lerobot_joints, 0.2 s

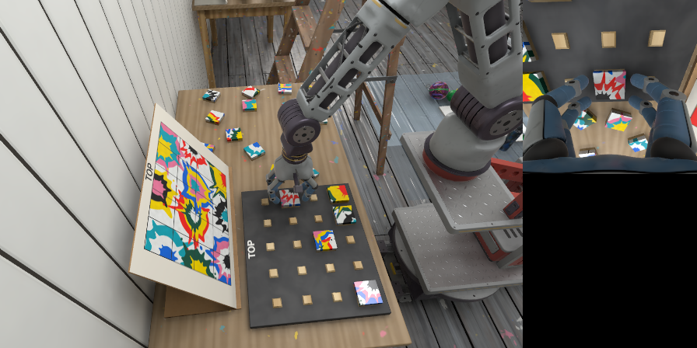R joints -8 30 116 0 33 8, 779 71 50, 1 1 -100, 100 0 1, 59, tips 19 -38 146, 18 38 147, -18 38 146, -18 -38 146. Torso joints 386. Camera 896 555 746, -5 -62 -78, -100 9 -1
{"j1.pos": -8.2, "j2.pos": 30.3, "j3.pos": 115.9, "j4.pos": 0.4, "j5.pos": 33.2, "j6.pos": 7.8, "grip.pos": 47, "thumb_x.pos": 18.6, "thumb_y.pos": -37.7, "thumb_z.pos": 146.1, "index_x.pos": 18.4, "index_y.pos": 37.6, "index_z.pos": 146.6, "middle_x.pos": -18.4, "middle_y.pos": 37.7, "middle_z.pos": 146.4, "ring_x.pos": -18.4, "ring_y.pos": -38.1, "ring_z.pos": 146.2, "t1.pos": 386.3}

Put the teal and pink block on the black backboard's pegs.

{"j1.pos": -5.4, "j2.pos": 29.1, "j3.pos": 115.1, "j4.pos": 0.4, "j5.pos": 35.2, "j6.pos": 5.1, "grip.pos": 48, "thumb_x.pos": 18.6, "thumb_y.pos": -37.8, "thumb_z.pos": 146.2, "index_x.pos": 18.4, "index_y.pos": 37.8, "index_z.pos": 146.6, "middle_x.pos": -18.4, "middle_y.pos": 37.9, "middle_z.pos": 146.4, "ring_x.pos": -18.4, "ring_y.pos": -38.3, "ring_z.pos": 146.1, "t1.pos": 386.3}
